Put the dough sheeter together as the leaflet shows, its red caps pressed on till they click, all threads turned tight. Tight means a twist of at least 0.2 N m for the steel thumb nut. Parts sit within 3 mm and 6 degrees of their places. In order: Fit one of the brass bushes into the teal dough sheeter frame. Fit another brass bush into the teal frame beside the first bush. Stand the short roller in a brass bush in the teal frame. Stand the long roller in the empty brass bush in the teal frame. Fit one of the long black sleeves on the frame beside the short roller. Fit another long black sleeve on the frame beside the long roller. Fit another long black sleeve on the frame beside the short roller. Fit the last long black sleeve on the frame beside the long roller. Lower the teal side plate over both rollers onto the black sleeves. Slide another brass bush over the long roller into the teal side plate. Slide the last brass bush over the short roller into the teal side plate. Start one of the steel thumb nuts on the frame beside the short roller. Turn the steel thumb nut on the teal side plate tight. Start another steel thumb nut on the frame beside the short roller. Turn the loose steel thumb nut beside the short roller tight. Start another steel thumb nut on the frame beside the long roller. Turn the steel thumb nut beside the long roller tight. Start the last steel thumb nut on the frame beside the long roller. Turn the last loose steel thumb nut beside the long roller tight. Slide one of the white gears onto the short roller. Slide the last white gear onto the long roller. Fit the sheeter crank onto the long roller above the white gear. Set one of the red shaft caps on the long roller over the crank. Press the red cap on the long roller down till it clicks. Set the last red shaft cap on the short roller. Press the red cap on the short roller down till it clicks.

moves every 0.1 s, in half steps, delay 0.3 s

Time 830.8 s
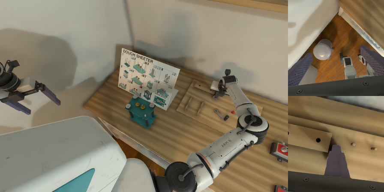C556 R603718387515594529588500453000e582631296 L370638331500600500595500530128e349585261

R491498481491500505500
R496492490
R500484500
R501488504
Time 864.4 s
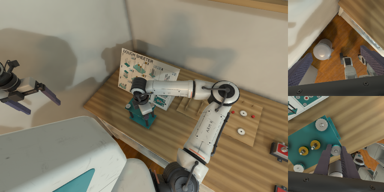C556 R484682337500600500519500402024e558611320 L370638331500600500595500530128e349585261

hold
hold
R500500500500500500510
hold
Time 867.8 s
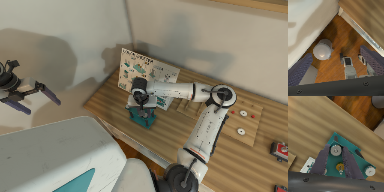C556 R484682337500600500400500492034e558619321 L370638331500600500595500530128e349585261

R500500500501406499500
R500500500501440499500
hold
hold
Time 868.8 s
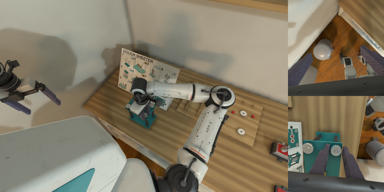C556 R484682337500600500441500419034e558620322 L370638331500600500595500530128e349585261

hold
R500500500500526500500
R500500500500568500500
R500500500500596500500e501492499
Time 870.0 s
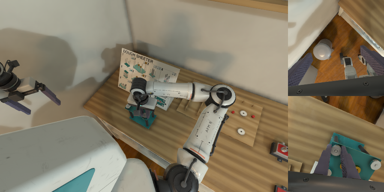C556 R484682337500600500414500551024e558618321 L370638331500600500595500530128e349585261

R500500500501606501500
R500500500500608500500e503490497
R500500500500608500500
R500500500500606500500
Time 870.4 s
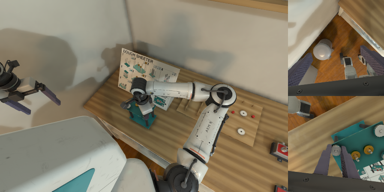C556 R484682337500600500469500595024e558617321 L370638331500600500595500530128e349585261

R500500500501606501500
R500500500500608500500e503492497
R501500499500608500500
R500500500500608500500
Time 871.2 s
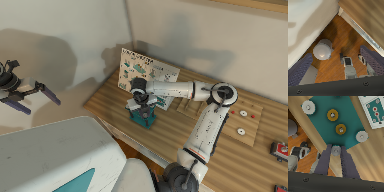C556 R484682337500600500599500513024e558614321 L370638331500600500595500530128e349585261

R500500500500606500500
R500500500500582500500
R500500500500540500500
hold
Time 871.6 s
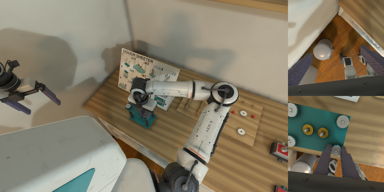C556 R484682337500600500577500436024e557612320 L370638331500600500595500530128e349585261

hold
R500500500500518500500
R500500500500532500500
R501500501500524500500
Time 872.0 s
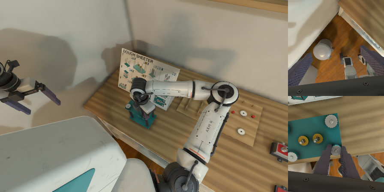C556 R484682337500600500565500424024e557612320 L370638331500600500595500530128e349585261

hold
hold
hold
hold
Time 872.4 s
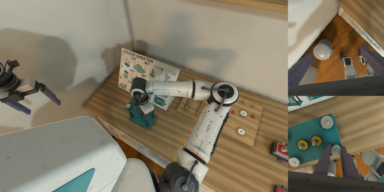C556 R484682337500600500554500416024e558612320 L370638331500600500595500530128e349585261

R500500500500504500520
hold
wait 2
R500500500500500500500
hold
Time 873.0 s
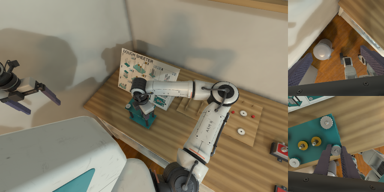C556 R484682337500600500553500415034e558612320 L370638331500600500595500530128e349585261

R501492499
R501480499
R514474498
R540474496500496500500e535494473
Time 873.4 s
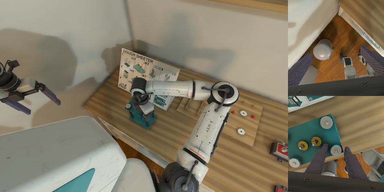C556 R484681337500600500553500415044e558612320 L370638331500600500595500530128e349585261

R568482494500490500500e557504455
R589492490500484500500
R602498490500478500500
R607502488500476500500
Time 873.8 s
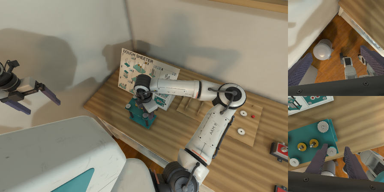C556 R493676336500600500556500417044e565612314 L370638331500600500595500530128e349585261

R607508488499474499500
R605510490500474497500
R605512490500474497500
R604514488500474497500
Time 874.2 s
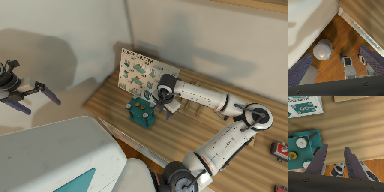C556 R513676334499600500568501427044e578618301 L370638331500600500595500530128e349585261

R605514490500474497500
R605516490499474499500
R604518491499474499500e511538432
R602520490501474499500e507530434
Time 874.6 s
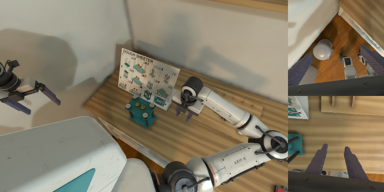C556 R540679331500600500583500444044e590631278 L370638331500600500595500530128e349585261

R602522490501472499500e505510435
R604522488500472497500e503496442
R602522492500474497500e503484448
R602524492500474497500
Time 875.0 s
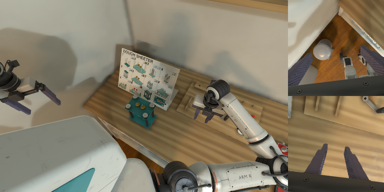C556 R560683329499600500591501459044e592636265 L370638331500600500595500530128e349585261

R602528490501474499500
R599532489501474499500
R599534489500472497500e499502487
R598538491500472497500e499506493
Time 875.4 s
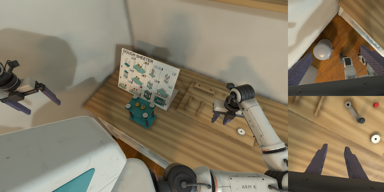C556 R583689327500600500598500478044e592634254 L370638331500600500595500530128e349585261

R594546492500474500500e500504503
R589554493500476500500e500500506
R574556494501480499500e500504508
R551556496500488497500
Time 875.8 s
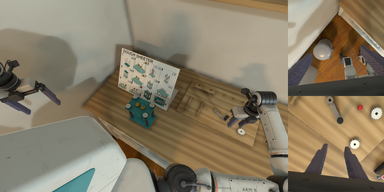C556 R605697324500600500600500499044e592635250 L370638331500600500595500530128e349585261

R530548500500494497500
R511536500501496499500
R501522501
hold
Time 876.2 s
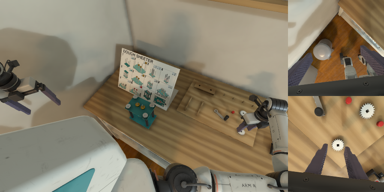C556 R620709322499600499599501511044e592635253 L370638331500600500595500530128e349585261

hold
hold
R500500500
R500500500500500500508
hold
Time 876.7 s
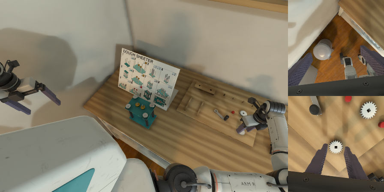C556 R620713323500600500599500512044e592635254 L370638331500600500595500530128e349585261

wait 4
R500506500
R500516500
R500522500
R500520500
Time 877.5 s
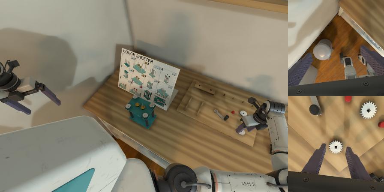C556 R620713323500600500599500512052e592635254 L370638331500600500595500530128e349585261

R500516500
R500512500
R500508500
hold
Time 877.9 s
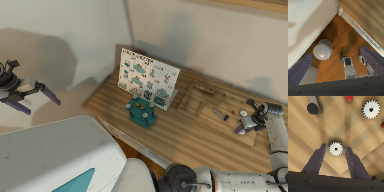C556 R620717323500600500599500512052e592635254 L370638331500600500595500530128e349585261

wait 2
R500498500500500500460
R500500500500500500460
R500500500500500500460
R500500500
R500500500500500500465
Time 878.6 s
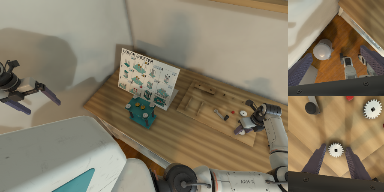C556 R620719323500600500599500512052e592636255 L370638331500600500595500530128e349585261

hold
R500492500
R500478500e499506493
R493462501
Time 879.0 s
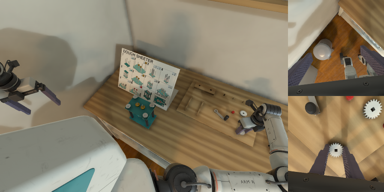C556 R620719323500600500599500512035e592635255 L370638331500600500595500530128e349585261

R483448502499498499500
R464438506499492499500
R443432512500488500500
R424432516499484501500e500500500
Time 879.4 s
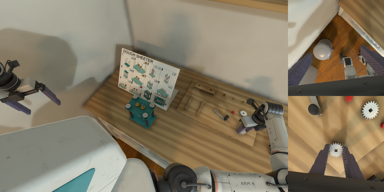C556 R620714323500600500599500512035e592636253 L370638331500600500595500530128e349585261

R413440518499482501500
R409448519499482501500
R406454519500482503500
R403458519500482503500e500502527
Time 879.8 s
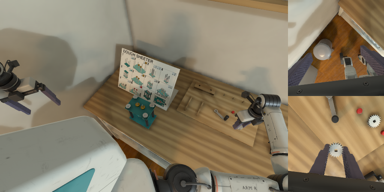C556 R608700325501600500598499521035e592634251 L370638331500600500595500530128e349585261

R402462521499482501500
R400466522499482501500
R399468520499482501500
R399468520500482503500
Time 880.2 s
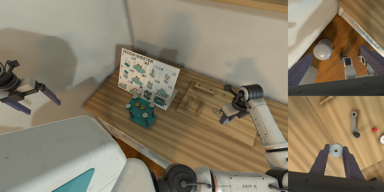C556 R587689329501600500594499534035e592634255 L370638331500600500595500530128e349585261

R400470522500482503500
R400474522501482501500
R399474520500482500500
R399476520499482501500
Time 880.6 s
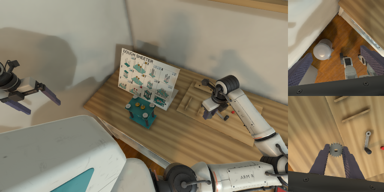C556 R564681334501600500588499547035e592631266 L370638331500600500595500530128e349584261

R397478522500482503500
R397480522501482501500
R397480522500480500500
R397480522500480500500
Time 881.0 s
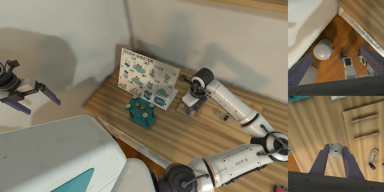C556 R539675339501600500580500560035e586625288 L370638331500600500595500530128e349584261

R397482522500482503500e444474574
R397486522500482503500
R396486520501482501500
R395490522501484501500
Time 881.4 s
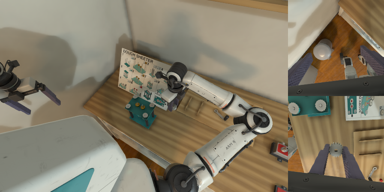C556 R519671343501600500571499570035e578622302 L370638331500600500595500530128e349584261

R396494523501484501500
R406500519501486501500
R422504516501492501500
R447510511501496501500e457494521
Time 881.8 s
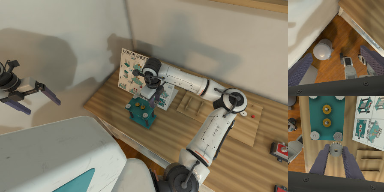C556 R495668348501600500561500579035e562617318 L370638331500600500595500530128e349585261

R473518506e483498508
R491516503
R499508501
R500502500
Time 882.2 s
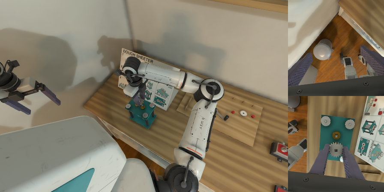C556 R477669352501600500555500584035e547615327 L370638331500600500595500530128e349585261

hold
hold
R494504505
R485510511
R481520512
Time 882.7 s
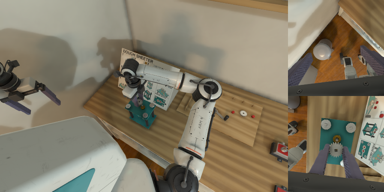C556 R477671352500600500555500584035e547615327 L370638331500600500595500530128e349585261

R485524511
R493522507
R499516501
R500512500
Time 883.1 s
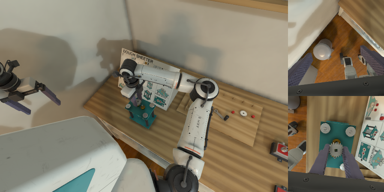C556 R474674354500600500555500584035e544616328 L370638331500600500595500530128e349585261

R500510500
R500512500
R500512500
R500510500
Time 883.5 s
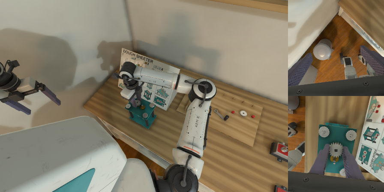C556 R473677355500600500555500584035e543618329 L370638331500600500595500530128e349585261

R500508500
R500506500
hold
hold
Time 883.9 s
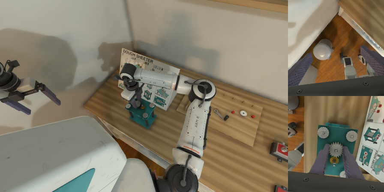C556 R473680355500600500555500584035e543619329 L370638331500600500595500530128e349585261

R500502500500500500518
hold
hold
hold
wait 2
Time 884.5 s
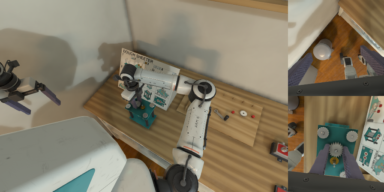C556 R473680355500600500555500584035e544619329 L370638331500600500595500530128e349585261

R500492500
R500480500
R511470498
R531462498500504500500
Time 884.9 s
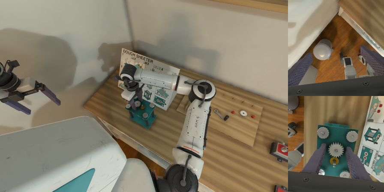C556 R473680355500600500555500584053e544619329 L370638331500600500595500530128e349585261

R557462499500510500500
R581470499500516500500
R596482498501522501500
R602490498501528501500
